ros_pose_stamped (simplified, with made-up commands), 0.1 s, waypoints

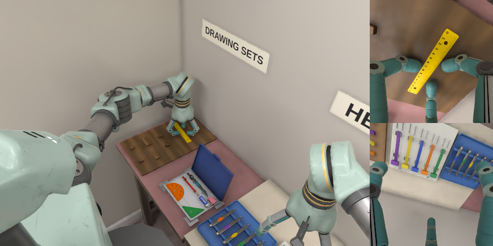R 482 8 895, 0 0 -100, 0 100 0, 142, tips 0 -82 147, 71 41 147, -71 41 147. L 470 622 682, 0 0 -100, 43 90 0, 37, tips 0 26 133, 23 -13 133, -23 -13 132. Base. Camera 139 -168 1505, 29 68 -67, 91 -41 -2
right_pose: {position: {x: 0.4822, y: 0.0085, z: 0.8949}, orientation: {x: 0.000, y: -1.000, z: 0.001, w: 0.001}}
right_gripper: {position: 0.1421}
right_thumb: {thumb_x: 0.0000, thumb_y: -0.0818, thumb_z: 0.1467}
right_index: {index_x: 0.0707, index_y: 0.0408, index_z: 0.1467}
right_middle: {middle_x: -0.0707, middle_y: 0.0408, middle_z: 0.1467}
left_pose: {position: {x: 0.4703, y: 0.6221, z: 0.6816}, orientation: {x: 0.221, y: 0.975, z: -0.002, w: 0.001}}
left_gripper: {position: 0.0369}
left_thumb: {thumb_x: 0.0000, thumb_y: 0.0263, thumb_z: 0.1325}
left_index: {index_x: 0.0227, index_y: -0.0135, index_z: 0.1327}
left_middle: {middle_x: -0.0230, middle_y: -0.0134, middle_z: 0.1325}
base: {forward: 0.0000, left: 0.0000, turn_left: 0.000}

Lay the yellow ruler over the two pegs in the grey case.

right_pose: {position: {x: 0.4824, y: 0.0087, z: 0.8948}, orientation: {x: 0.000, y: -1.000, z: 0.001, w: 0.001}}
left_pose: {position: {x: 0.4703, y: 0.6224, z: 0.6804}, orientation: {x: 0.221, y: 0.975, z: -0.002, w: 0.001}}
left_gripper: {position: 0.0165}
left_thumb: {thumb_x: 0.0000, thumb_y: 0.0153, thumb_z: 0.1325}
left_index: {index_x: 0.0126, index_y: -0.0075, index_z: 0.1325}
left_middle: {middle_x: -0.0130, middle_y: -0.0074, middle_z: 0.1325}
base: {forward: 0.0001, left: 0.0006, turn_left: 0.000}
